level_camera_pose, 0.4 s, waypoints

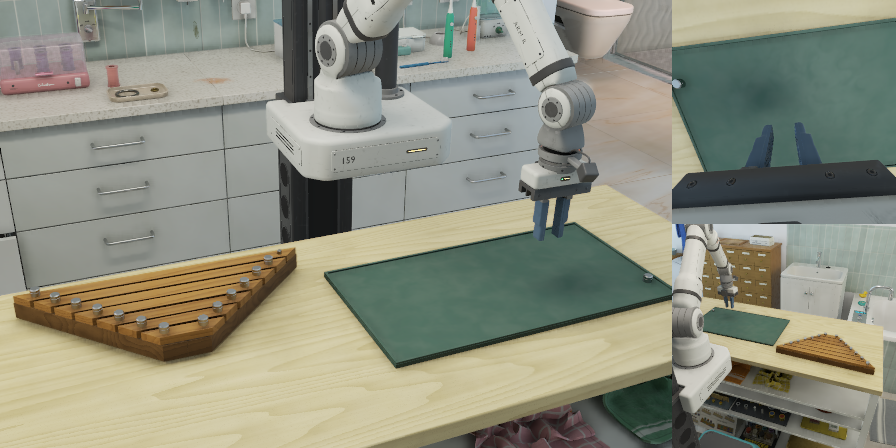R 366 638 1250, -1 100 0, -94 -1 -35, 26. Base. Camera 746, 0 45 89, 100 -1 0
R591660562499600500406499465026 B500500500

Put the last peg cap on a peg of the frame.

R630666563500600500406500465026
